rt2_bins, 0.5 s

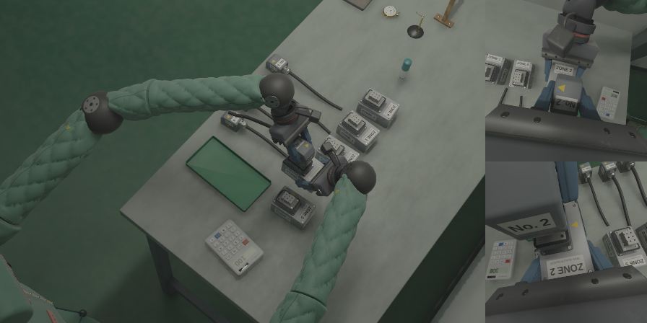R 916 -227 143, -9 64 -76, 99 15 0, 70. L 905 -197 245, 5 -51 -86, -99 -14 3, 42. Camera 209 -704 1862, 31 33 -89, 75 -66 2

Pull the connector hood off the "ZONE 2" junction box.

0 128 128 128 128 128 128 117 127 127 132 130 119 127 181
